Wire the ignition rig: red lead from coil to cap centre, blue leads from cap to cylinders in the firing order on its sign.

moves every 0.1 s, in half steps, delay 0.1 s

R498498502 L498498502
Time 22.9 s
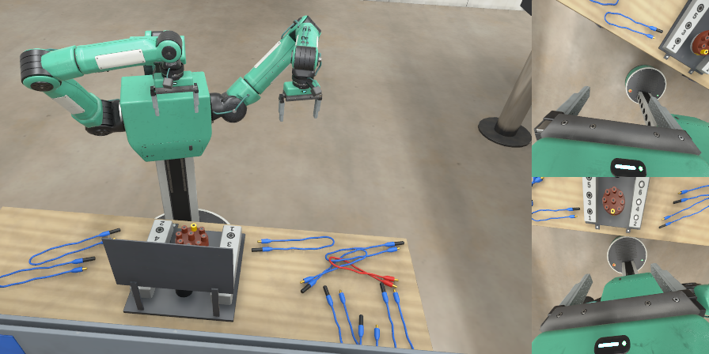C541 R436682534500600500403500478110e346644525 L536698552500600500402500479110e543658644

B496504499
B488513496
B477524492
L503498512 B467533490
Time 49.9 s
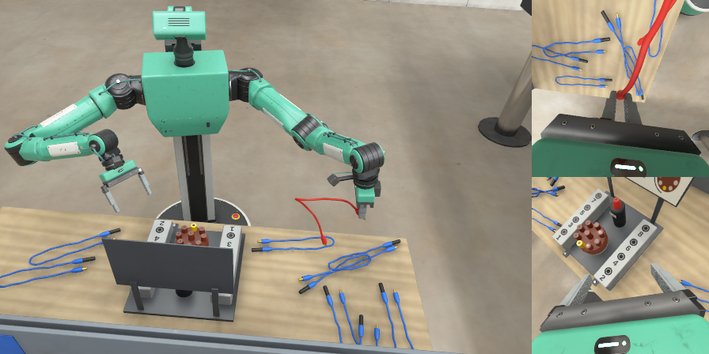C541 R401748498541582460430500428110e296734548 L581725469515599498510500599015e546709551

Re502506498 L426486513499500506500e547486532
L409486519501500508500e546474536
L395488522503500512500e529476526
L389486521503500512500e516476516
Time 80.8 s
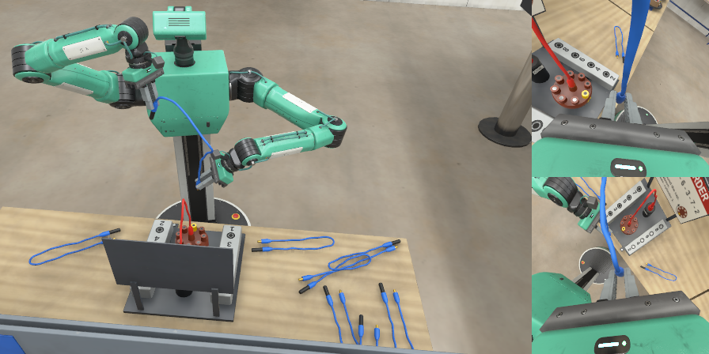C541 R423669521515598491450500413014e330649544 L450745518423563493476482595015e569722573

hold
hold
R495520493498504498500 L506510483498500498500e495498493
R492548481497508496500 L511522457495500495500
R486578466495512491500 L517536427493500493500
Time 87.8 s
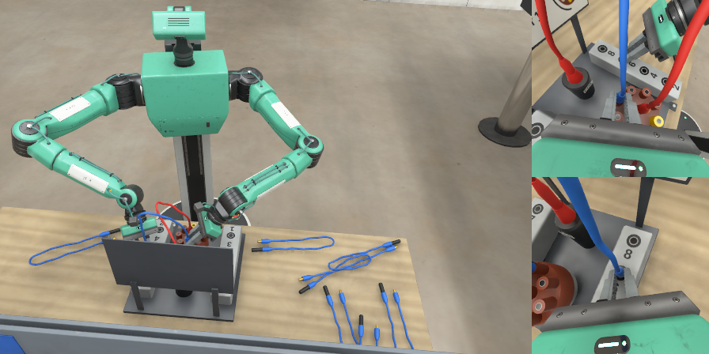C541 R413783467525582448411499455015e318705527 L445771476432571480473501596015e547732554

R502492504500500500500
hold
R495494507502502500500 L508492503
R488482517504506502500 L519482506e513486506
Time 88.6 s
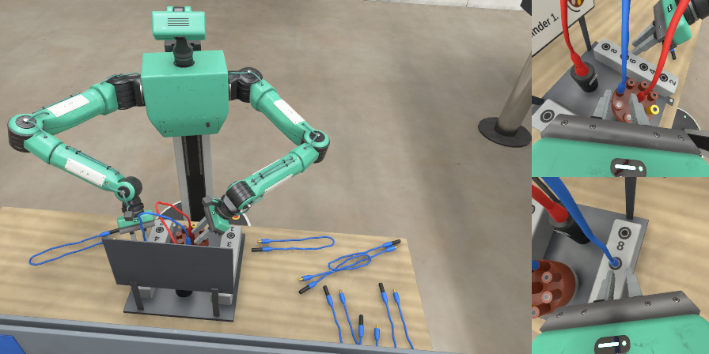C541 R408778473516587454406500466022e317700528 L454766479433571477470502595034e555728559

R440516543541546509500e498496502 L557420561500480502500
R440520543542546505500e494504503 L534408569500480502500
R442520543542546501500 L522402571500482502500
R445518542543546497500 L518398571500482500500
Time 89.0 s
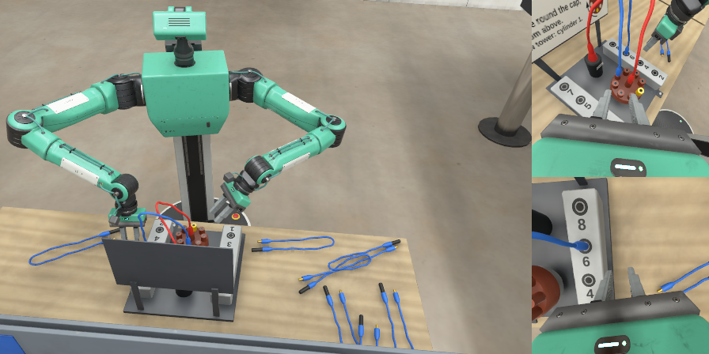C541 R396781482500598480400500499028e315699530 L467751490435569468457501590034e569719572

R449518542543546493500 L519400573500482500500
R451516542541546491500 L521402573500482502500
R453516543540546487500 L533418580500480502500
R455514541536546484500e458526531 L548446588500480502500
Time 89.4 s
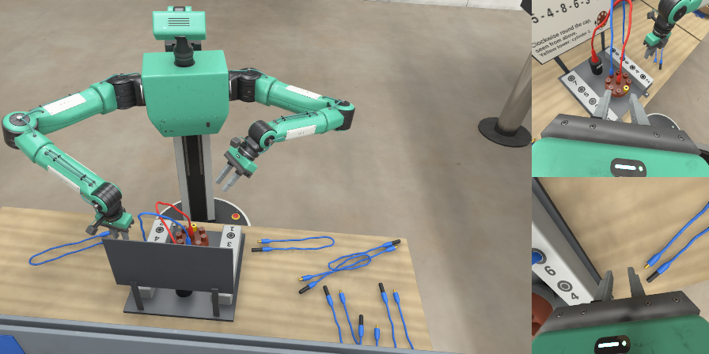C541 R383785492505599514407499536028e306705535 L472728507440568458443501582034e580707587

R455514541537546480500e453524539 L559476596500480502500
R457512539535546476500 L565500596500482502500e544500618
R459512537533546474500 L554514583500486502500
R460512533530546471500 L537516563500490500500
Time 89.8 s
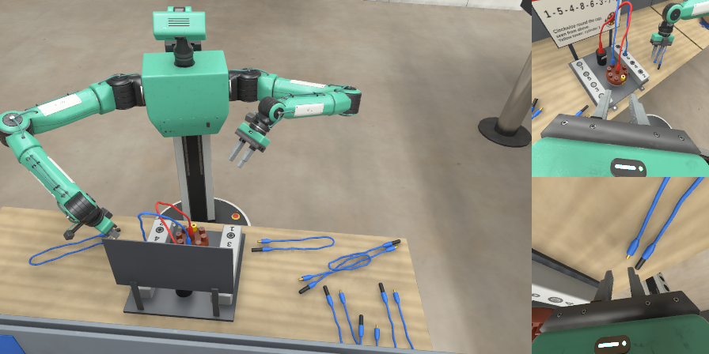C541 R374788500528590534424500565028e295710545 L485724526446567450432500573034e589706611

R458514531528544469500 L519514541
R458512529526544467500
R463508526520540470500 L502500504500500500500
R471506521515532476500
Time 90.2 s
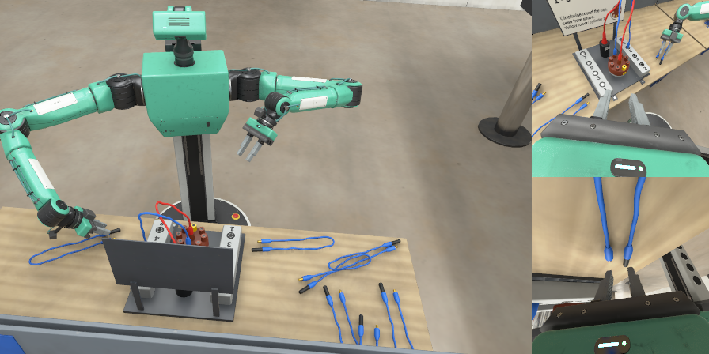C541 R367790505555575537445500584028e287715556 L488726533448567448430500571034e590707617

R484502514508520483500
R493500507
hold
hold
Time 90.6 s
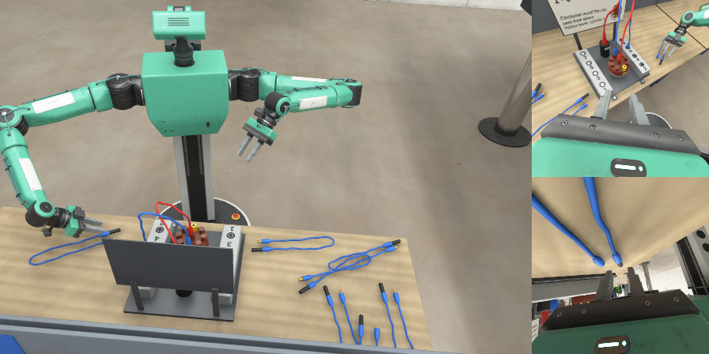C541 R363791508570564531460500592028e282717564 L488726533448567448430501571034e590707617

hold
R504510500
R506520499500498498500
R508530501
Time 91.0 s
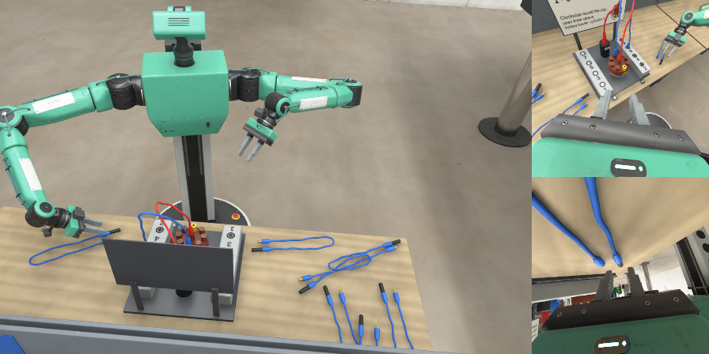C541 R363792508570564531459500591028e282718563 L488726533448567448430500571034e590707617

R508532503500498498500
R505526505
R503518504e507502489
hold
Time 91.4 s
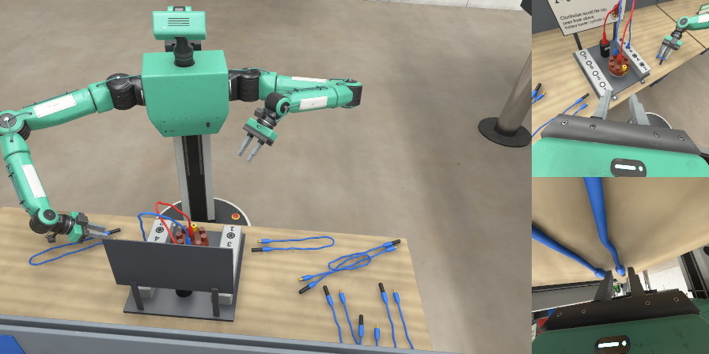C541 R364799508571563532458500591028e284720560 L488726533448567448430500571034e590707617

hold
hold
R502500504
R502502504500500500472
hold
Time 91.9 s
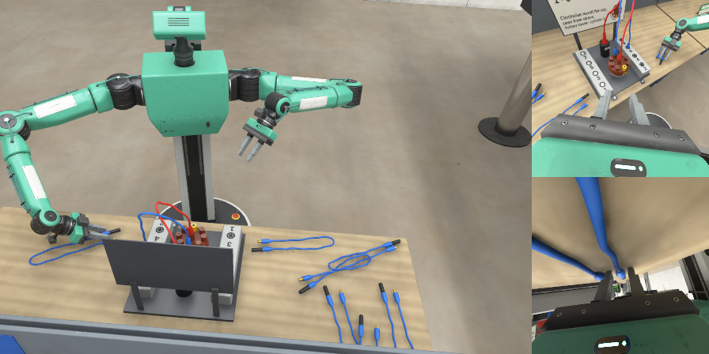C541 R364800508571563532458500591028e284720560 L488726533448567448430501571034e590707617

hold
R499502506
hold
hold
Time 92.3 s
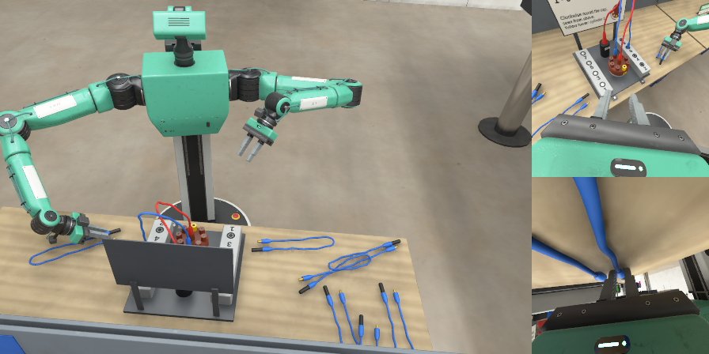C541 R365800508571563532458500591015e284720560 L488726533448567448430500571034e590707617

hold
R500488504495496507500
R498472504492492515500
R498460502488490519500
R496456502485490522500
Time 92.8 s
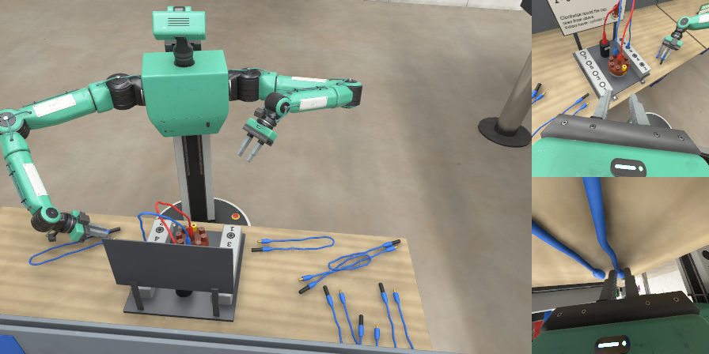C541 R364798509567567532456501590015e283718561 L488726533448567448430500571034e590707617

R496450502483486524500
R496442502479482526500
R496434502474478529500
R496428503470476533500e500464502
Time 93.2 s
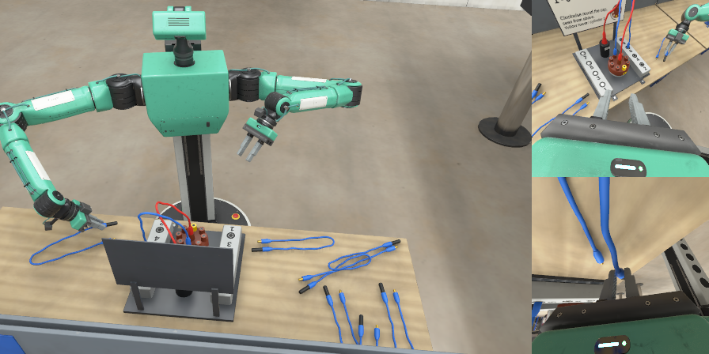C541 R363788509550581529447503585015e282713563 L488726533448567448430500571034e590707617

R496422503466472534500e502464498
R496416502464466532500e504464497
R498416502464462530500
R500416502464460528500
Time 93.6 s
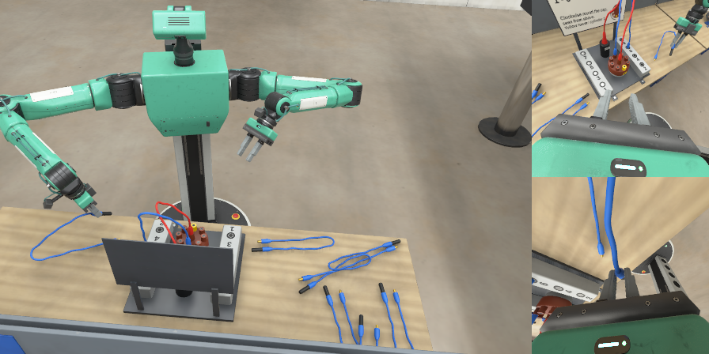C541 R362772509525596514429507570015e282706564 L488726533448567448430500571034e590707617

R500414504467458526500
R500414504469454524500
R502412504471452523500
R503410504473450521500
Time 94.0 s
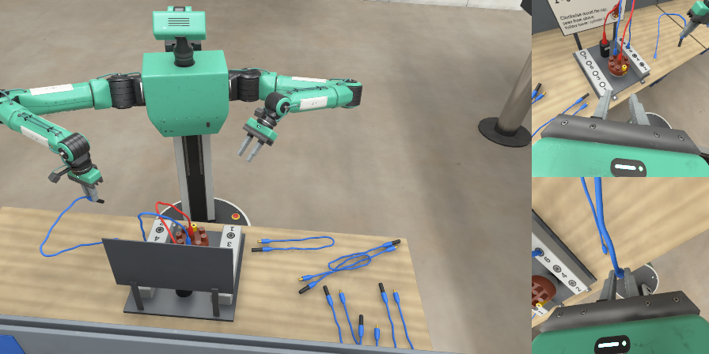C541 R362754510504600494410506543015e282700564 L488726533448567448430500571034e590707617

R505410505478450519500e504470498
R505408505480448518500e504468502
R507406507484446514500e503470504
R507406509488444513500e501474506
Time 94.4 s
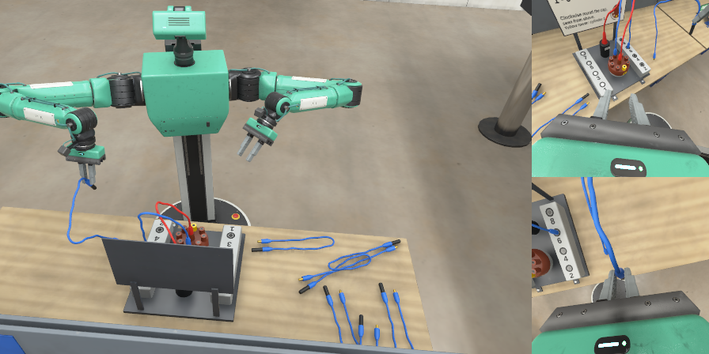C541 R363735510495597476400497507015e283694564 L488726533448567448430500571034e590707617

R509404509491444509500
R511402509493442505500
R515404512498442504500
R519406512502444500500
